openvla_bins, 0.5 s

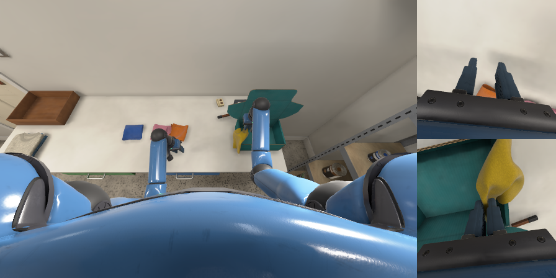R 238 -70 856, -4 39 92, -100 -2 -3, 10. L -180 71 862, 25 38 89, -97 11 22, 34. Base. Head 0 63. Camera 872, 0 -46 -89

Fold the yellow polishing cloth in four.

129 120 109 139 131 126 14 128 128 128 128 128 128 92 128 128 128 128 128
